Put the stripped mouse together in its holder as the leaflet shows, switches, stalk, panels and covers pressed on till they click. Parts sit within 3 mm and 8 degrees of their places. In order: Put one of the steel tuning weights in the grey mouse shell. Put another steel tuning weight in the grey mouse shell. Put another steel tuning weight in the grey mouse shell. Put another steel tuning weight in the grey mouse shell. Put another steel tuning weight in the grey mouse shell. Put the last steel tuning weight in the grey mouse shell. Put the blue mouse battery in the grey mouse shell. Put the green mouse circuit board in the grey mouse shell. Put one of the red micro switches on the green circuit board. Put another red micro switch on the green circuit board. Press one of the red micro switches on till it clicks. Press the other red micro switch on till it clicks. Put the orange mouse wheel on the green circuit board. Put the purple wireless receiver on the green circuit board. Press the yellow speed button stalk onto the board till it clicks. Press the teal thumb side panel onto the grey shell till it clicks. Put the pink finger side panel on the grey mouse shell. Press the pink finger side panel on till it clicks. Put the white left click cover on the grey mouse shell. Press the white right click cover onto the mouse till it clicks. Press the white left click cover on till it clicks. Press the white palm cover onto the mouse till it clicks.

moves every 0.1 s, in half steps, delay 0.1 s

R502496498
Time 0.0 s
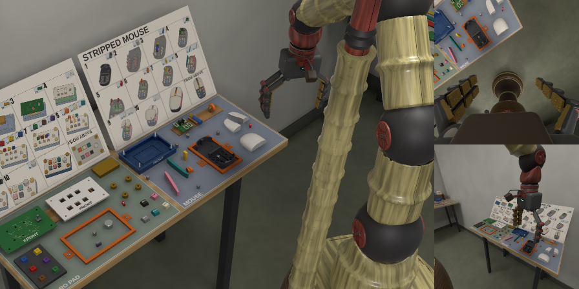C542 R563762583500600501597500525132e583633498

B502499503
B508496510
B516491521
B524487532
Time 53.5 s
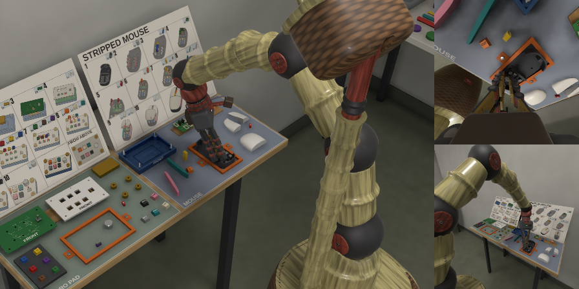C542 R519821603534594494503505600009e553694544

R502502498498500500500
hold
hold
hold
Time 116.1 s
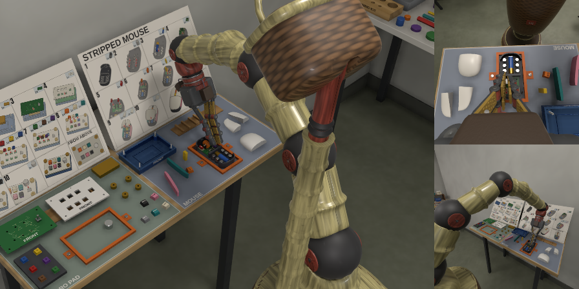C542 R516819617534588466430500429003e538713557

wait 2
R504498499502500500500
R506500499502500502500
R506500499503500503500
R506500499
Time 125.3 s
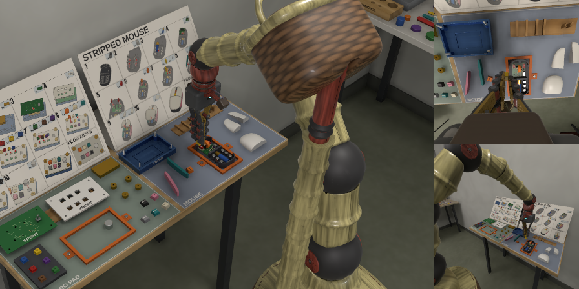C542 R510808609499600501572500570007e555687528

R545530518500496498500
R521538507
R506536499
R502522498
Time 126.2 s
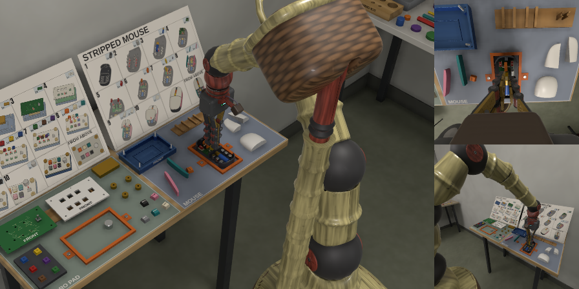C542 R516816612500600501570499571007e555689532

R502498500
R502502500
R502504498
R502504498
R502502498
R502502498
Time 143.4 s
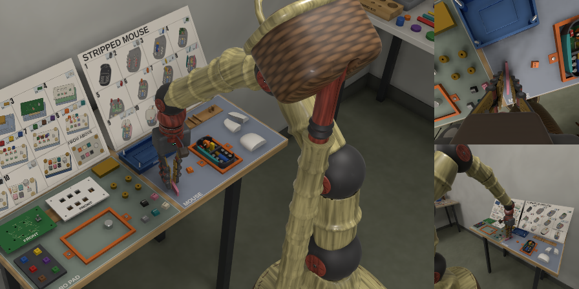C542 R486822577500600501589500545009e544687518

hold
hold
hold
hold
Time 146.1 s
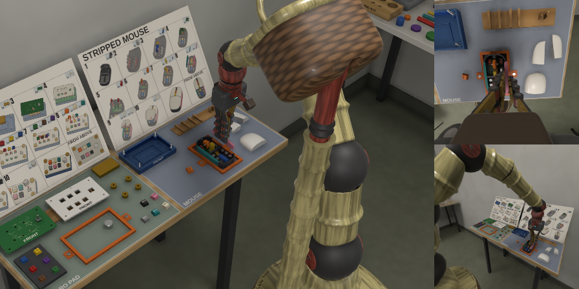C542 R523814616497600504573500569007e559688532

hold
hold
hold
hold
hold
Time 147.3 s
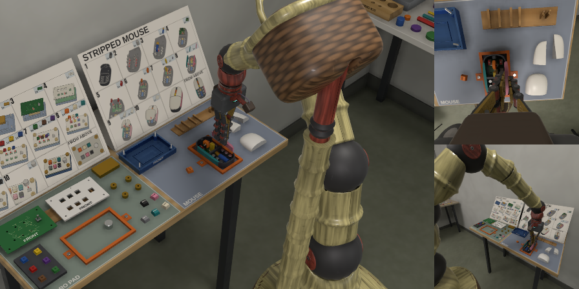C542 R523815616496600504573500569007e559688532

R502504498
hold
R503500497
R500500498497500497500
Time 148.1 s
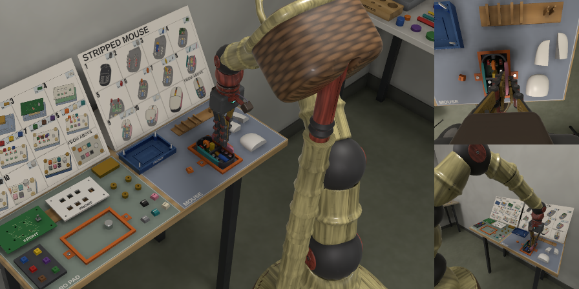C542 R523817616499600500572500569007e557690535

hold
hold
R500506498
R500512498
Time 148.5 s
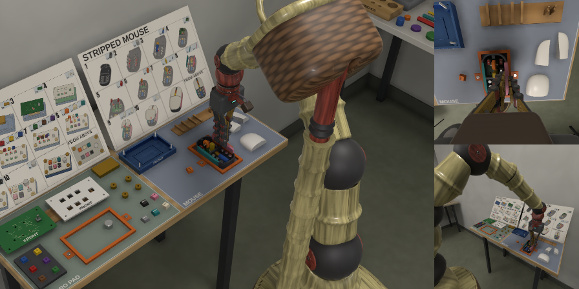C542 R523818616499600500572501569007e557690535

R500514498
R500506500
R500504498
R500502498
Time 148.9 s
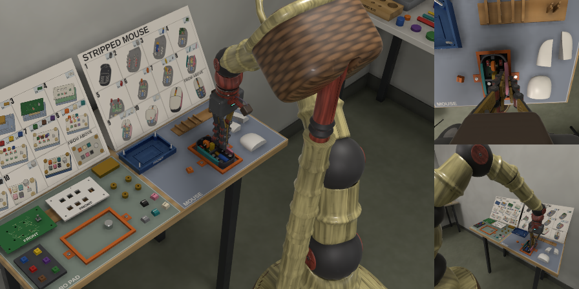C542 R523820616499600500572501569007e557691536

hold
hold
R502500498500502498500
R502496498
R503494497501500496500
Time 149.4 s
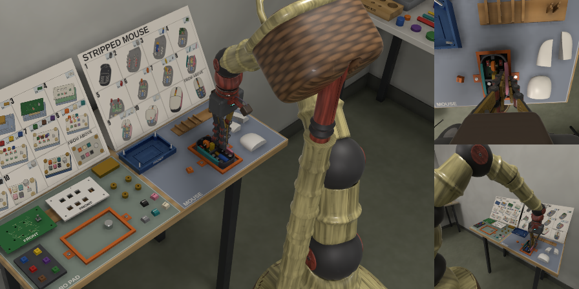C542 R523820616500600501572500569007e557691536

R503492497
R500492498500500498500
hold
R502498498
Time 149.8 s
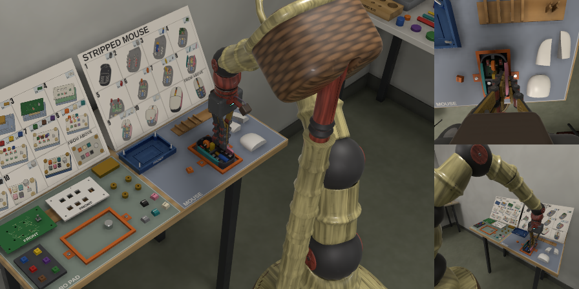C542 R523819616501600501572498569007e556691536

R502502498
R502504498
R500504498
hold
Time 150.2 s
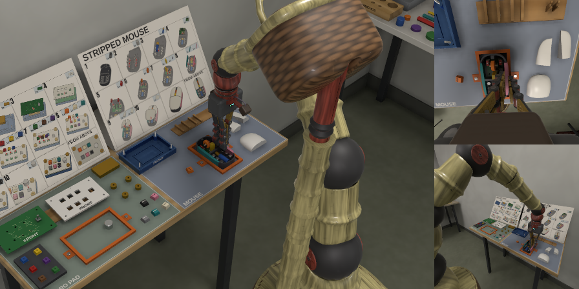C542 R523820616501600501572498569007e556691536

hold
R500496498
R500492500498500502500
hold
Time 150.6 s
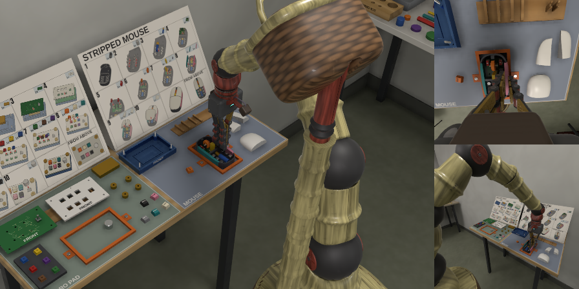C542 R523820616501600500572499569007e556691536

R502494498
R503498497
R503500497
R502504498
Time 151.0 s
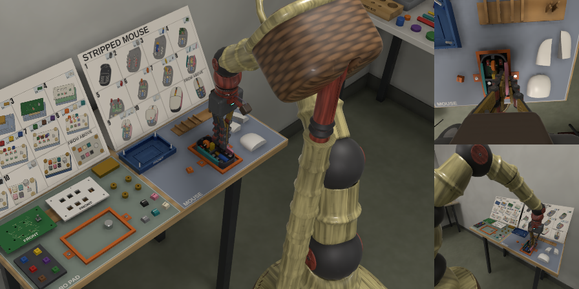C542 R523820616501600500572499569007e556691536

R500504498
R500502500
hold
hold
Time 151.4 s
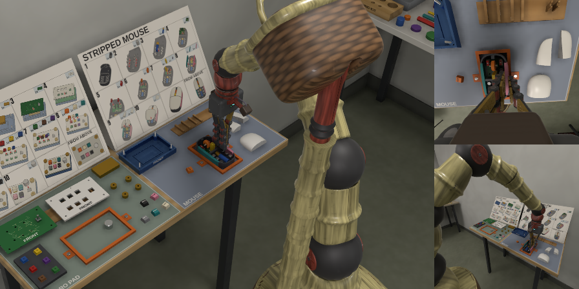C542 R523820616500600500572499569007e556691536

R500500500
R502498500498502500510
R502498500500502500505
hold
R502498498500500500500
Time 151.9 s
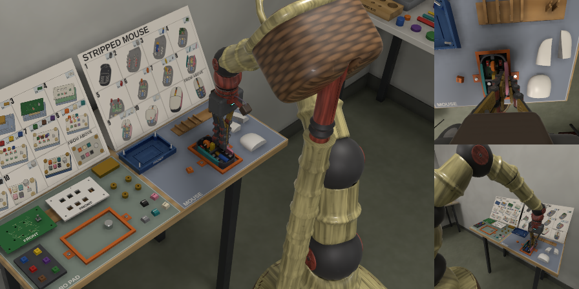C542 R523820616500600500573500569007e557691536

hold
hold
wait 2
R500494498
R500490498
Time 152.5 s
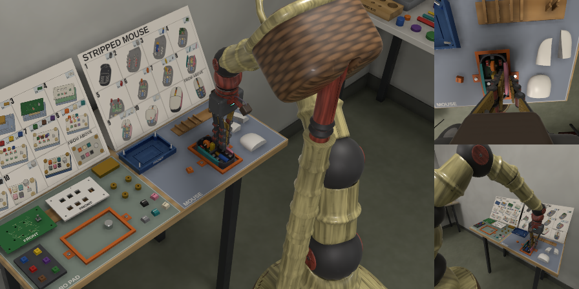C542 R523820616501600500573500569012e556691537

R500488498
R502490498
R504492501
R507494506
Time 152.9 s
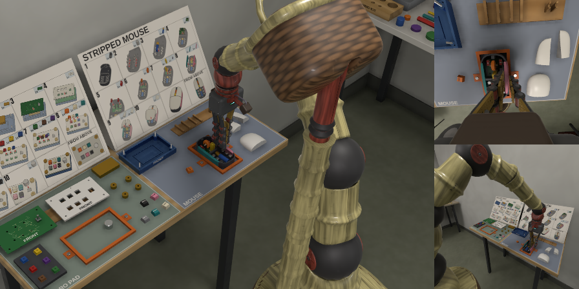C542 R523819616501600500573500569012e557691536

R509496508502500500500
R510498508
R511498506
R509496506
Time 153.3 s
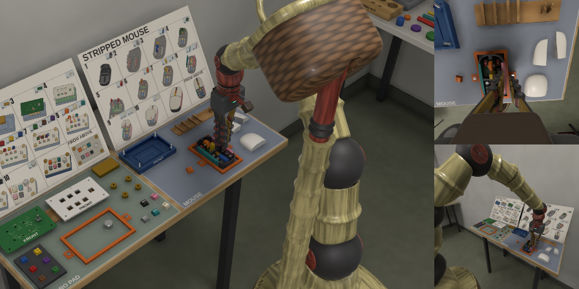C542 R524818618500600500573499569012e557691537

R505496503
hold
R502498498
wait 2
R500490498502532500503
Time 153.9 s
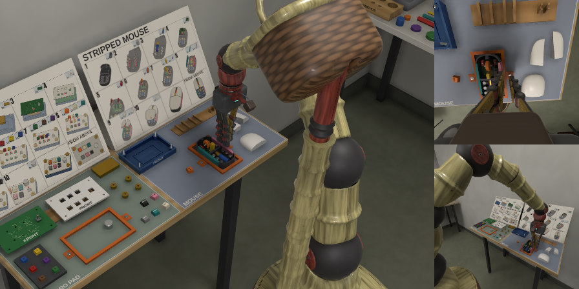C542 R525818619500600500573499569012e558691537

R500484498500564500503
R500482498500582500503
R500484498500582500503
R501486496500582500500
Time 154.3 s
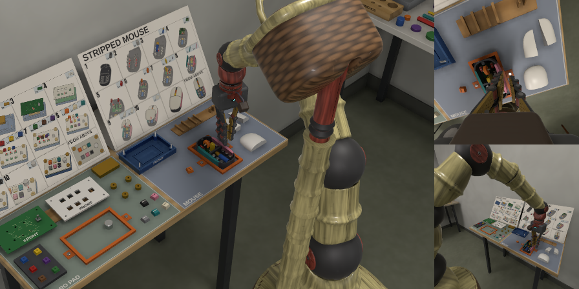C542 R525816618500600500595499533015e558690536

R501486496500582500500
R503486497500582500500
R501486496500582500500
R501486494500584500500
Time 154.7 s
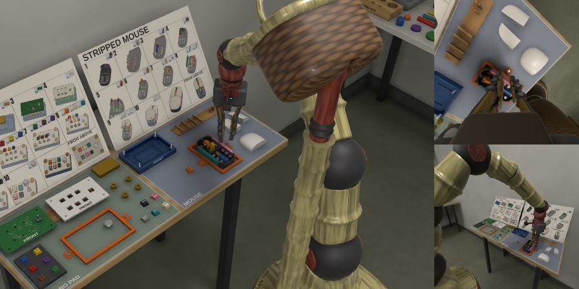C542 R525814618500600500597500476015e559689535

R499488494500584500500
R501490494500582500500
R502492492500582500500
R502494490500582500500
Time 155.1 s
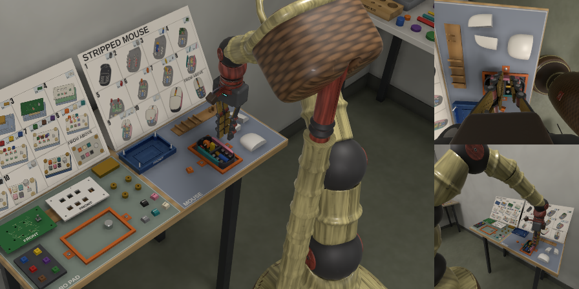C542 R525812617500600500568500427015e559688534

R501496488500584500500
R501498488500582500500
R500500490500582500500
R500500490500582500500
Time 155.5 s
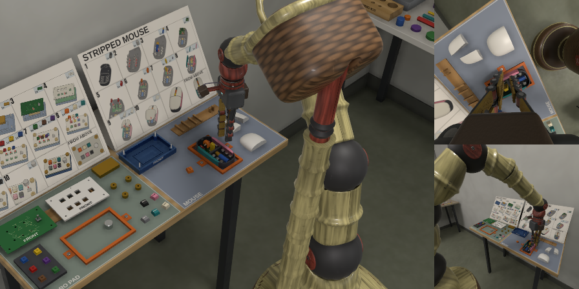C542 R525812615499600500518500402015e559688532

R500504492500584500500
R502506492502584498500
R501508494502582498500
R501510496500578500500
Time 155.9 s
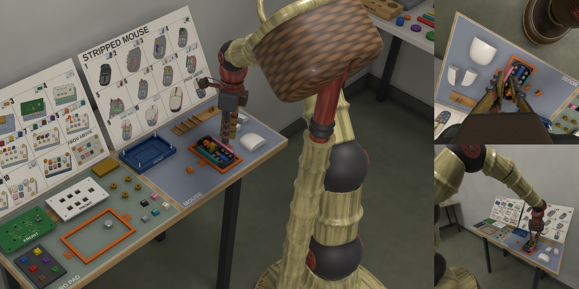C542 R525814614500600500460500408015e559688532

R501514496500570500500
R502520498500546500500
R502518498
R502512498
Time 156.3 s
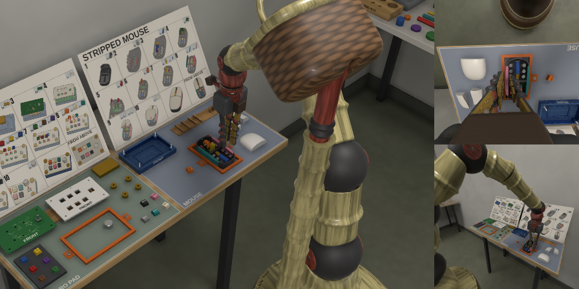C542 R525817614500600500427500431015e559689533

R500502498
hold
hold
hold
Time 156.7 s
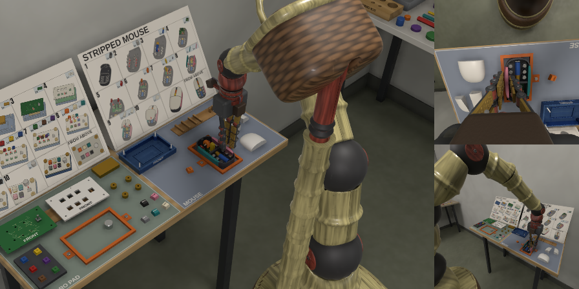C542 R525819613499600500427500431015e558689533

R502498498
R504500501
R504504499
R502506498
hold
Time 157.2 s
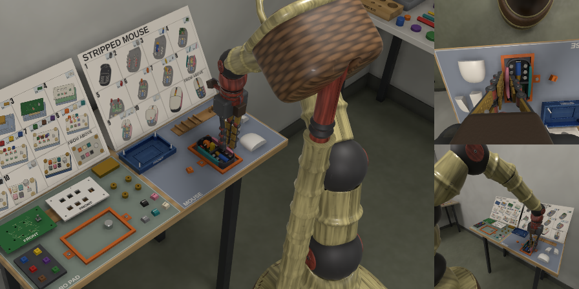C542 R526820614499600500427500431015e558690534

hold
R500496500500500500485
hold
hold
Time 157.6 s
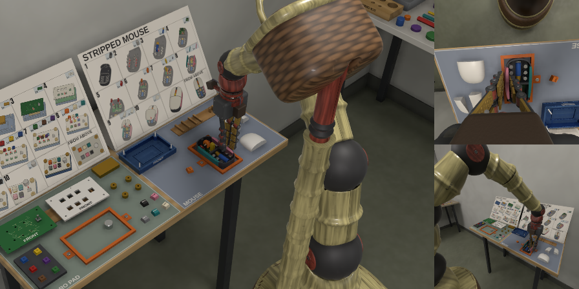C542 R525820614500600500427500431015e558690534

hold
hold
hold
hold
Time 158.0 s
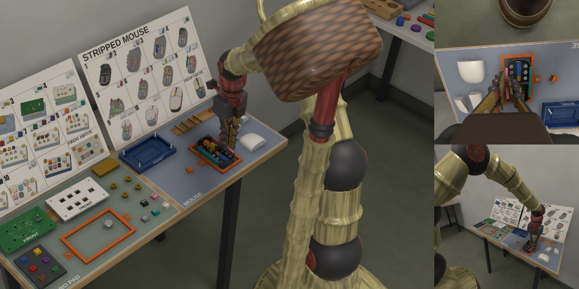C542 R525820614500600500427500431007e558690534

hold
hold
hold
R500494498502500500500
R498494498
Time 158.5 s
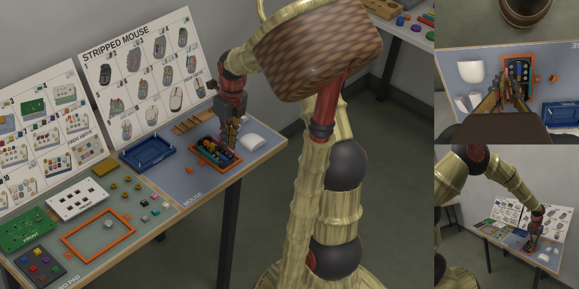C542 R525820614499600501427500431007e558690534

R498494498
hold
R500496500500500502500
hold
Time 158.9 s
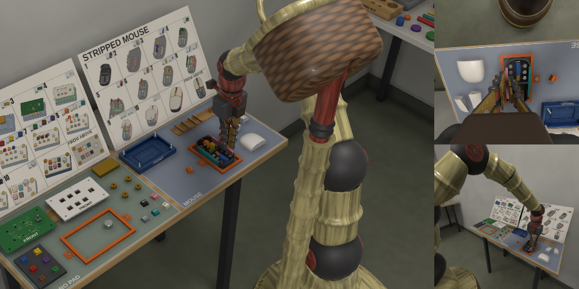C542 R525820614499600501427500431007e558690534

hold
R502496498
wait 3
R502496498
hold
hold
R502498498498500502500
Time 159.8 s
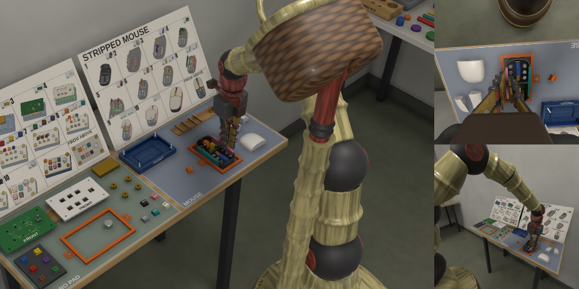C542 R525819614499600501427500431007e559689534

R502498500495500505500
R502496500492500507500
R500496500492498507500
R500498498492498507500
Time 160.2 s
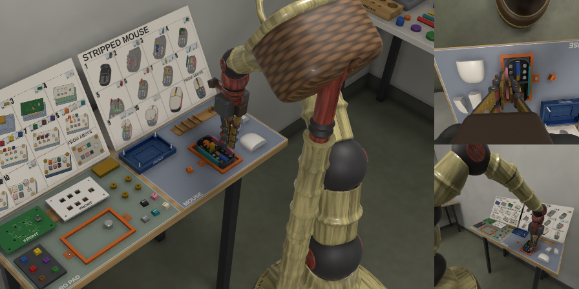C542 R525819614496600497428495431007e559690536

R500498498495500505500
R502498500497500503500
hold
R502500498
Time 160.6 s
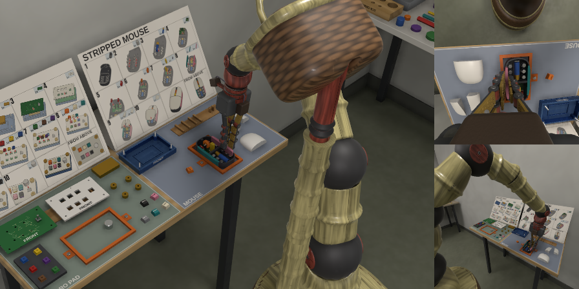C542 R525820614493600494428491431007e560691537

R500502498
R500504498
R500502498
hold
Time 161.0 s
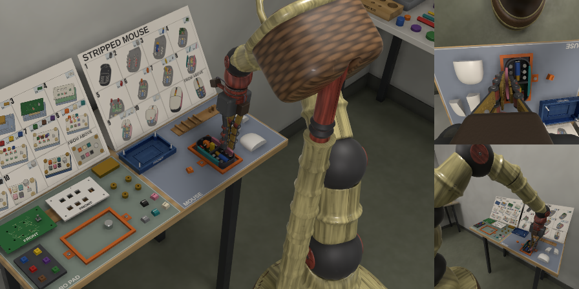C542 R525821614493600494428491431007e560691537

hold
R500502498
R500506498
R500508498
R500512498
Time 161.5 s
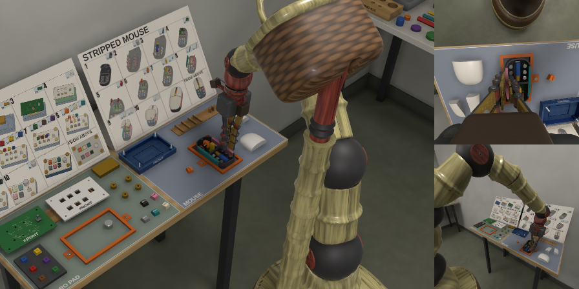C542 R525821614493600494428491431007e560691538

R500516498498500500500
R500520498
hold
hold
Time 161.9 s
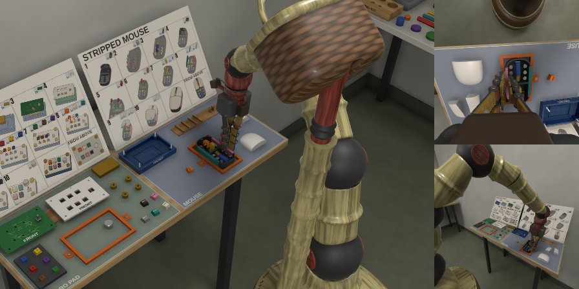C542 R525821614493600494428490431007e559692538

R500514498
R500508498
R500502498
R500498498500500500510
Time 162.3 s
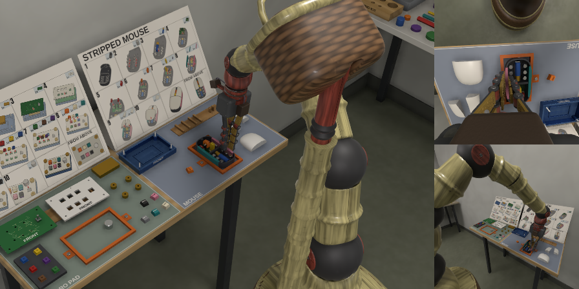C542 R525821614493600493429490431007e559692538

R500496498500500500505
hold
hold
hold
hold
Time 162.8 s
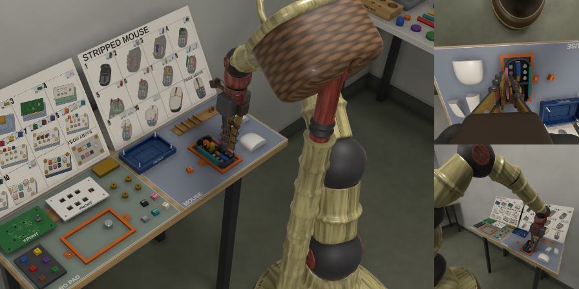C542 R525821614493600493429490431007e559692538

hold
hold
hold
hold
R502482498
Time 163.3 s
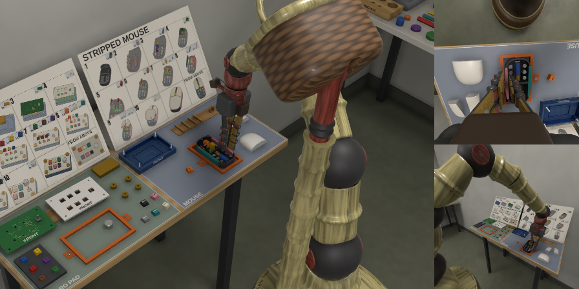C542 R525821614493600493429490431012e559692538

R502466498500496500540
R502454502502476500540
R503458507502450500540
R503470515502430500540
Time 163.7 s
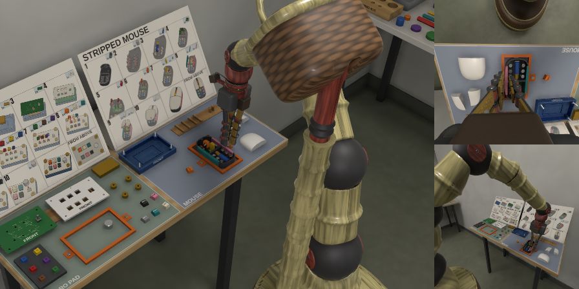C542 R526814615494600493441491420012e560689536

R504482519500422500540
R504490521500418500540
R504492521502418500540
R504494519502418500540
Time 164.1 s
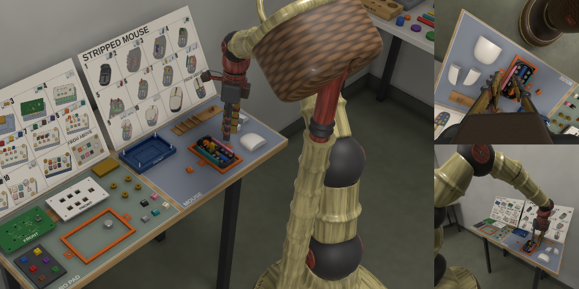C542 R526812619498600492492492401038e559691539

R504492517502418500535
R504496517502416500500
R504496519503416503500
R504496519503418503500
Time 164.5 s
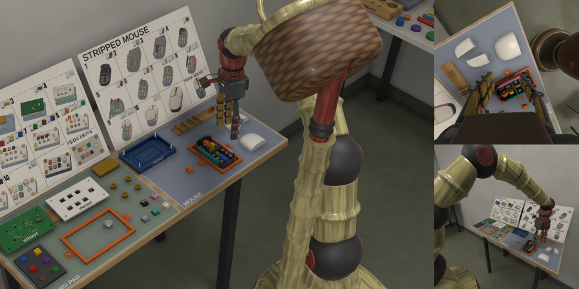C542 R527811623502600494548493413073e558692541

R504496517502418502500
R503498515502418502500
R503498515502418502500
R504498517502418502500
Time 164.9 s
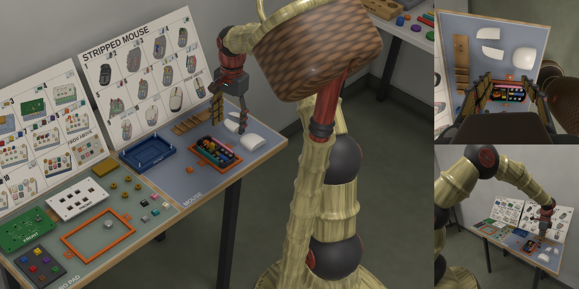C542 R527811627504600497588495453073e557693542

R504498517502418502500
R502498517502418502500
R503496515502418502500
R503496515500418502500
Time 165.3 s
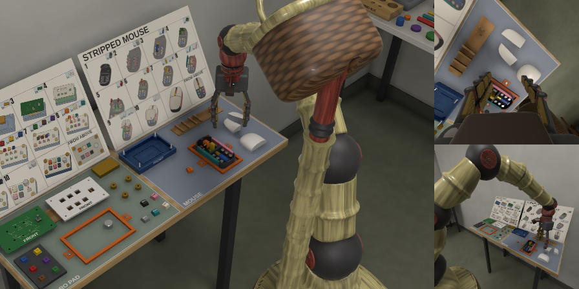C542 R528811630503600500600497509073e558694543

R503498515500418502500
R502498517500418502500
R502498517500418502500
R502498517500418502500
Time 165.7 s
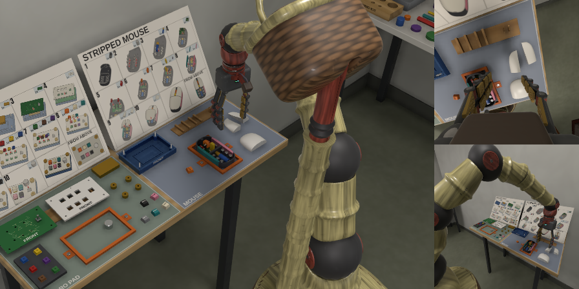C542 R528811634502600501579498561073e558695545

R503500515498418502500
R502500517498416502500
R504500519500416502500
R504502519500418502500
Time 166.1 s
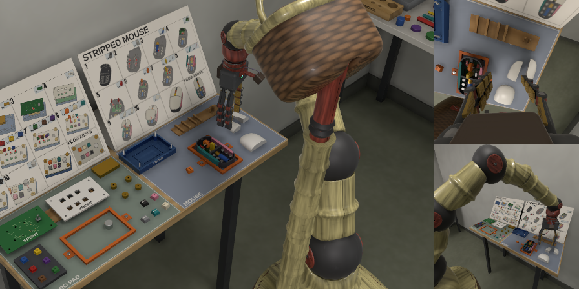C542 R529812638501600500532499595073e558697548

R504502517498418502500
R502506517498418502500
R502510517498418502500
R503514515500418500500
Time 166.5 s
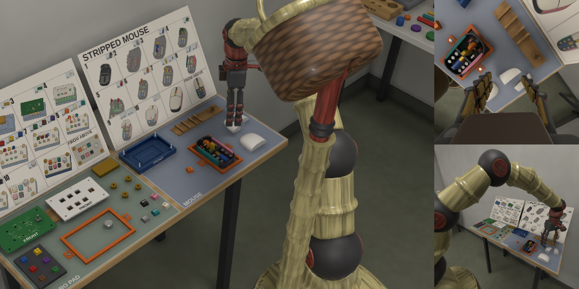C542 R530814642501600499475501597073e558700552

R501516513500422500500
R501520504500442500500
R502520500500466500500
R500512498500486500500
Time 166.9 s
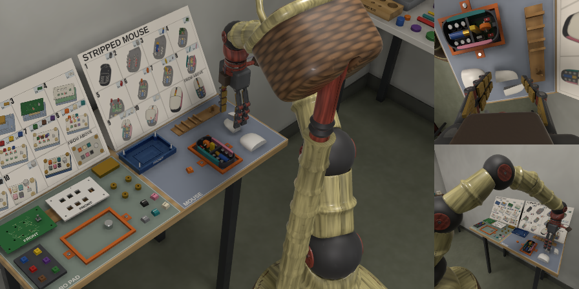C542 R530818644501600499438502578073e557702554

hold
hold
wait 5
R498496498
hold
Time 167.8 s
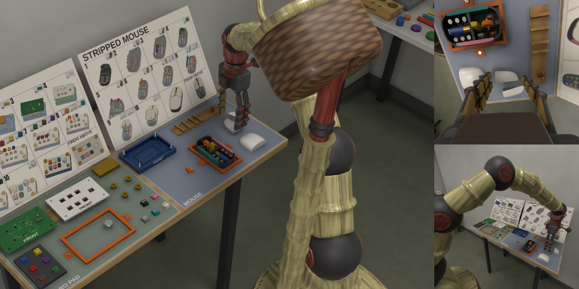C542 R530819644501600499437502577073e557703555

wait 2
R501500496
R503502497
R503508497
R500514498
R500518498
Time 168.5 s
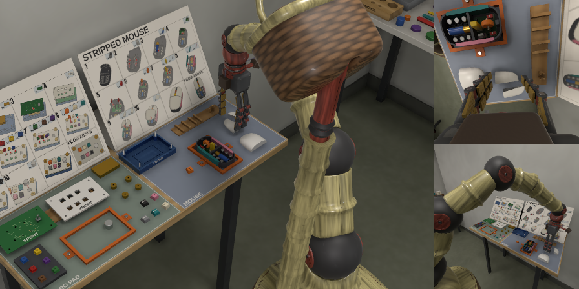C542 R530821644501600499437502577073e557704555

R500516498
R500510498
R501506496
R500502498
